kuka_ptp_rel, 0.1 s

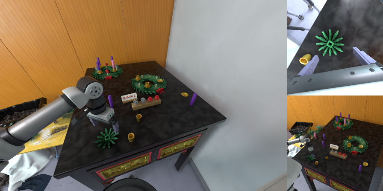R joints -76 98 69 130 70 101 160, 571 60 64, 0 1 -100, 61 79 1, 110. Torso joints 667. Base. Head -18 38. Camera 250 -26 471, 75 -25 -62, -31 -95 0

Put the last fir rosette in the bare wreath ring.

PTP_REL {A1 0.01, A2 -0.02, A3 0.05, A4 -0.05, A5 0.04, A6 0.00, A7 0.05}
SET_base({forward -11.0, left 2.6, turn_left 0.01})
